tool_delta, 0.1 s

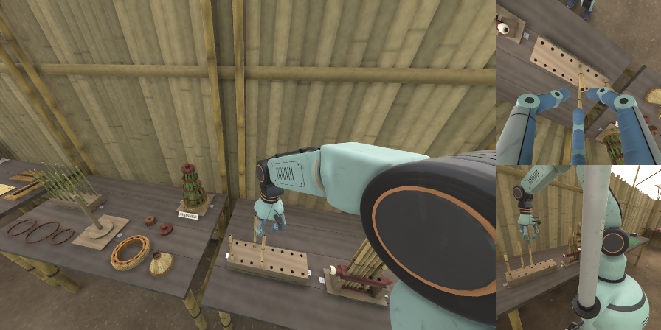R 68 520 371, 0 100 0, -98 0 18, 32, tips 0 -24 146, 21 12 147, -21 12 147. Base. Head 11 34. Camera 854, 0 56 83, 100 0 0

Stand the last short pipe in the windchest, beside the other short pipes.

R501554513499499503499t500500500i500500500m500500500
